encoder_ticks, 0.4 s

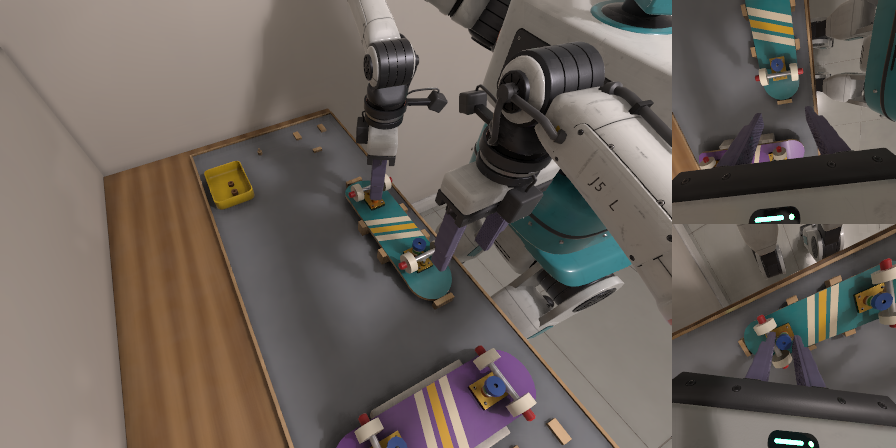R joints 117 37 -115 128 -77 71 110, 332 -132 88, 0 0 -100, 44 90 0, 29. L joints 100 35 -78 127 108 -98 10, 306 105 173, 0 0 -100, -100 -10 0, 70. Torso joints 304. Base. Camera 564 297 588, -19 -58 -79, -94 34 -2
3385,2466,738,3504,1171,2856,3300,29,3190,2443,1157,3496,3271,927,2165,70,304,0,0,2048

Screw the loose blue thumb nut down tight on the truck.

3369,2481,782,3504,1178,2895,2825,29,3189,2443,1155,3496,3269,928,2165,70,305,0,0,2048
